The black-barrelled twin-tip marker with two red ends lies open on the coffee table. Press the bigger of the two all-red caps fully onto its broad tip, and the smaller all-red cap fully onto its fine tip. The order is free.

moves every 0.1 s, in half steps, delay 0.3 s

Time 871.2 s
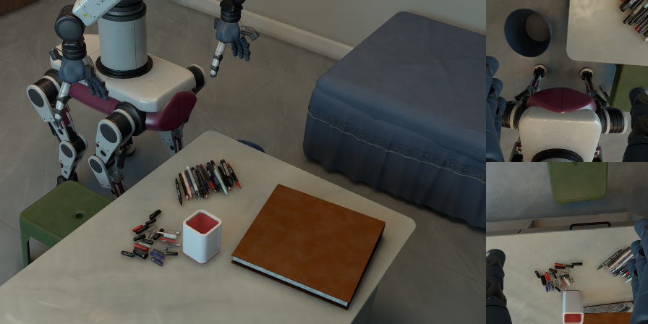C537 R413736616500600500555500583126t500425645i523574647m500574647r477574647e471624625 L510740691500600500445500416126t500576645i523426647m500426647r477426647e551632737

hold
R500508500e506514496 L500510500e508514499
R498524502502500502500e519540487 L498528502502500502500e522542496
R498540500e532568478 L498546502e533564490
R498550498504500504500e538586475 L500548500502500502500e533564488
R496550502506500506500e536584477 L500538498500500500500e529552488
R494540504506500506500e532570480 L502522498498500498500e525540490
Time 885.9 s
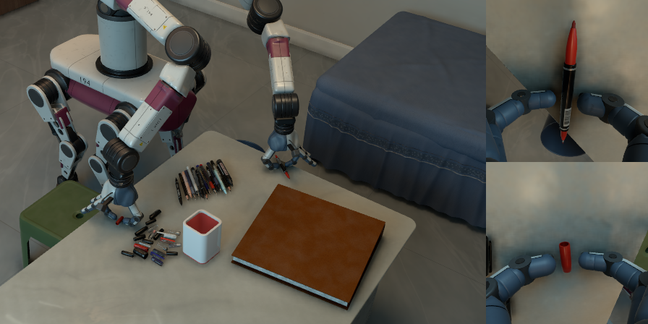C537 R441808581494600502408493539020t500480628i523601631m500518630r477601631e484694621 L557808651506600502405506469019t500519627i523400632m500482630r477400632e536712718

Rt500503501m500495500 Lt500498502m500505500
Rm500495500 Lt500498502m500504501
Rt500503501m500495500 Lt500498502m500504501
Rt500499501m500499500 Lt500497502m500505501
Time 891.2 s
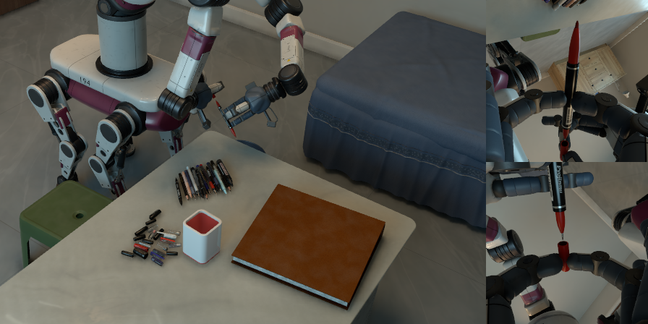C537 R500753666540535585424565509003t500487628i523578645m500507630r477579645e495658633 L510767655416552481485446417003t500513628i523416643m500492631r477412640e553718742

R509510493
R504506496
hold
hold
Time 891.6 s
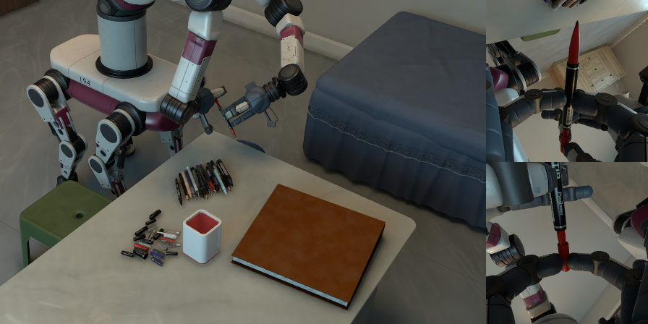C537 R501756664540535585424565509003t500487628i523578645m500507630r477579645e495660632 L510767654416552481485446417003t500513628i523416643m500492631r477412640e553718742

R500502498t500509495i500501499m500487492 Lt500492495m500513492
R502502498t500513491i500502499m500480485r500502499 Lt500487491i500494496m500520485r500499499
R502504498t500516489i500501499m500476481r500501500 Lt500485489m500524482
R504504496t500517489m500475481 Lt500483488i500495497m500525481r500501501
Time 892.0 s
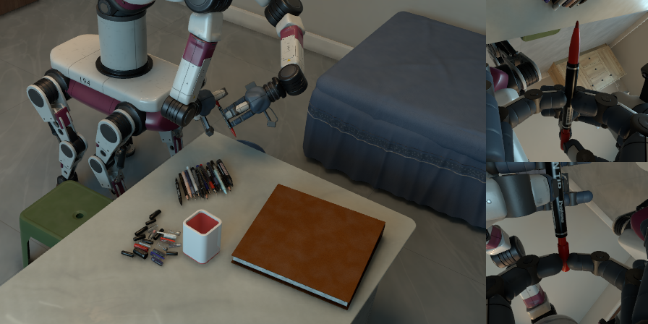C537 R502757663540535584424565509003t500487628i523578645m500507630r477579645e495660632 L510767655416552481485446417003t500513628i523416643m500492631r477412640e553718742

R504506494i500499500r500499501 Lr500504502
R504506494r500498501 Lr500503502
R506508494
R507510492 Lr500502501
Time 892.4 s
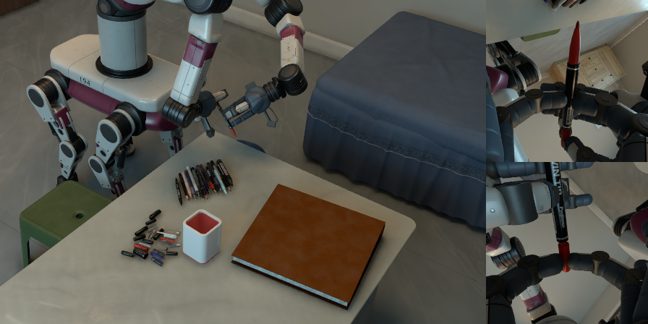C537 R503758663540535584424565509002t500488628i523579644m500508631r477580645e495661632 L509767655416552481485446417002t500513628i523413641m500493631r477412641e553718742

R507510490 Lr500501500
R507510490
R507508492 Lr500502501
Lr500504502
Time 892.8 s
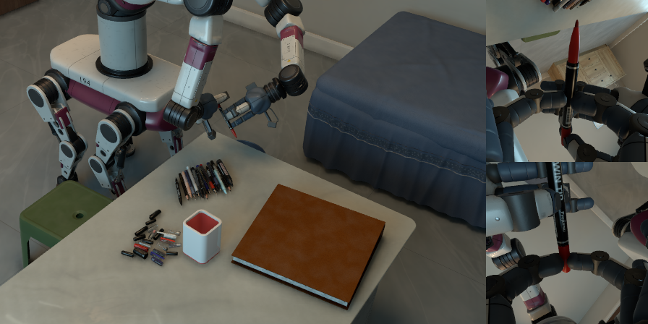C537 R503759662540535585424565509002t500488629i523578645m500507631r477578645e495662632 L510768654417552481485446417002t500512628i523411640m500493631r477415642e553718742

hold
hold
R500502498t500513490i500499501m500479484r500499500 Lr500502501
R498498500t500510493i500498501m500484489r500498501
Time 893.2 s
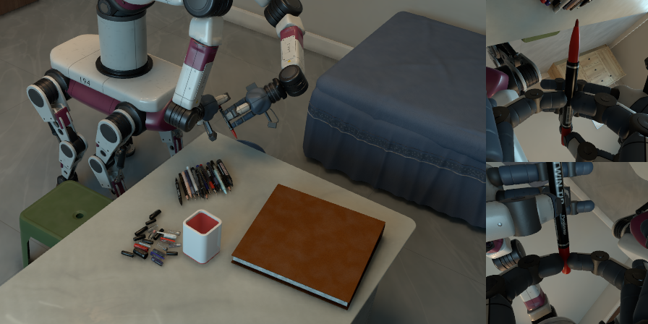C537 R504759662540535585424565509002t500488629i523578645m500507631r477578645e495663631 L510768654417552481486446417002t500513629i523411640m500493631r477418643e553718742

R496496502t500507496m500488493
R496496504t500505497m500491495
R496496504t500504497m500493496
R498496502t500504497i500501500m500494496r500501499
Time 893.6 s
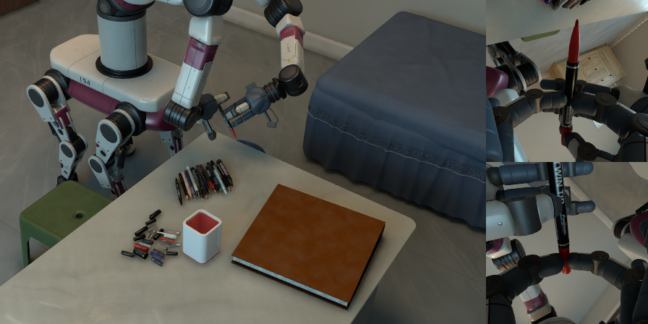C537 R504759662540535584424565509002t500488629i523577645m500507631r477577646e495662632 L510768654416551481485446417002t500513629i523411640m500493631r477420644e553718742

Rt500503498i500503499m500495497r500503498
R500498502i500505498m500496498r500506497
Rt500502498i500507497r500507496
Ri500508496m500497498r500508496
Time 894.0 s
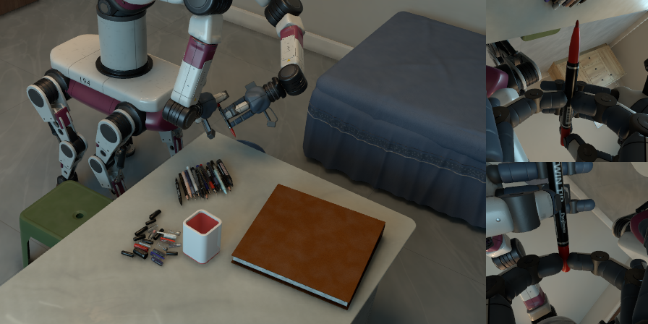C537 R503758662540536584424565509003t500487629i523578645m500508631r477577645e495661632 L509767655416551481485446417002t500513629i523411640m500492631r477420645e553718742

Rt500502499i500507496r500507496
Rt500501499i500501499m500498499r500502499 Lt500486490m500521486r500502500
Rt500500501i500496502m500500501r500496502 Lt500488491m500518489
Rt500499500m500501500r500495503 Lt500489492m500516491r500502501
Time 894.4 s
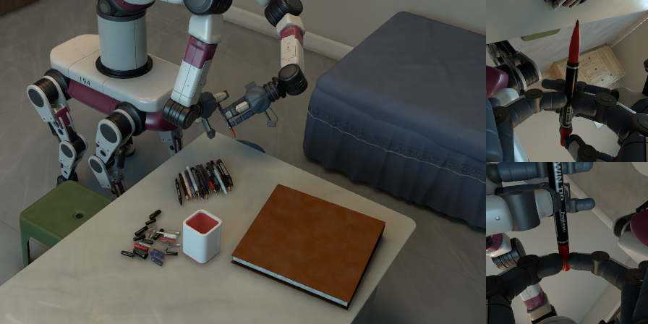C537 R503758662540535584424565509003t500487629i523585642m500508631r477585641e495661632 L510767655416551481485446417003t500513629i523411640m500492631r477420645e553718742

Rt500497500m500503500 Lt500490493m500514492
Rt500496500m500504500 Lt500491493m500513493
Rt500492500i500505497m500510500r500505497 Lt500492494m500512494
Rt500494500i500512492m500509499r500513492 Lm500511494
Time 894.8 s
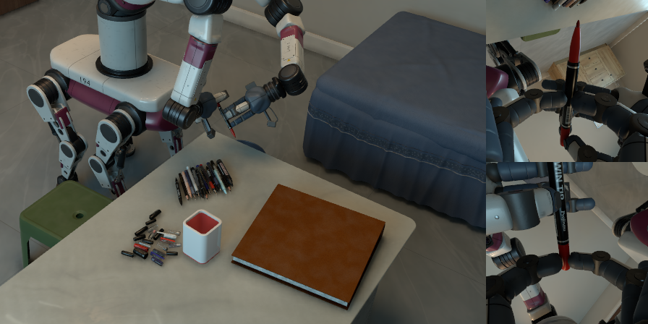C537 R503758662540535584424565509005t500486629i523583643m500509631r477583643e495661632 L510767655416552481485446417003t500513629i523411640m500492631r477422645e553718742

Ri500513491r500515490
Rt500499500i500512492r500513491 Lt500493495m500510495
Ri500508495m500501500r500509494
R496498494i500506495r500505496
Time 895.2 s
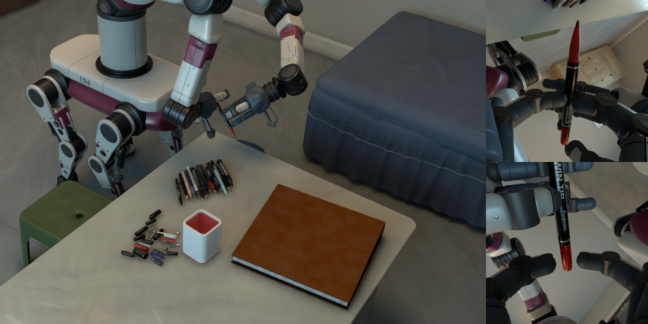C537 R503758662540535584424565509020t500480629i523590639m500518631r477590638e495661632 L510767654416552481485446417003t500513629i523411640m500492632r477423646e553718742

R493494485i500503497r500502498
R484492469498500502500t500492501i500503497m500508500r500502498
R474492448496502506500t500485503m500516505
R465500429489506513500t500483510i500504496m500523516
